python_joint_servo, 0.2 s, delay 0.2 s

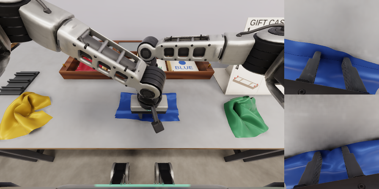R joints 86 16 -100 87 92 -81 -109, 426 -21 14, -10 0 -99, 0 -100 0, 38. L joints 102 5 -116 113 86 -64 107, 320 -21 14, 10 0 -99, 0 100 0, 41. Torso joints 326. Base. Head 0 52. Camera 115 0 412, 61 0 -79, 0 -100 0
right.servo_j([1.503, 0.274, -1.738, 1.521, 1.611, -1.413, -1.900])
right.gripper.move(0.038)
left.servo_j([1.785, 0.091, -2.028, 1.972, 1.500, -1.116, 1.868])
left.gripper.move(0.041)
torso.move(0.326)
base.move(0.000, 0.000, 0.000)
head.move(0.000, 0.909)

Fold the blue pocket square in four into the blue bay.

right.servo_j([1.500, 0.274, -1.740, 1.519, 1.609, -1.411, -1.901])
right.gripper.move(0.036)
left.servo_j([1.783, 0.088, -2.032, 1.974, 1.489, -1.113, 1.876])
left.gripper.move(0.032)
